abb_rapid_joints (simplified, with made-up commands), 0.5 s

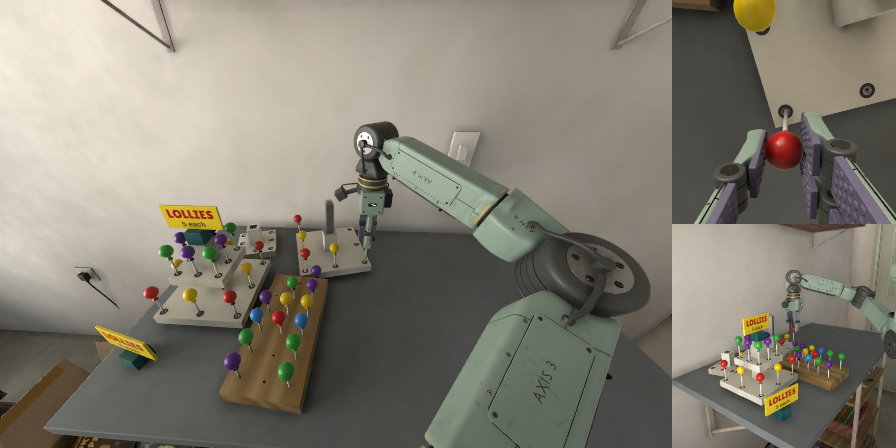R joints 32 108 -73 92 -71 105 -45, 706 145 121, 0 0 -100, 94 33 0, 23. Torso joints 581. Base. Camera 238 35 471, 77 33 -54, 39 -92 0
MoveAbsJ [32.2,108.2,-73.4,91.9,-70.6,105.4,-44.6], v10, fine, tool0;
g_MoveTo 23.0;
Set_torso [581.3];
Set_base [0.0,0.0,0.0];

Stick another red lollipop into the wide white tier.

MoveAbsJ [32.5,107.1,-74.3,93.3,-71.5,104.2,-44.2], v40, fine, tool0;
g_MoveTo 34.2;
Set_base [-0.3,0.1,0.0];
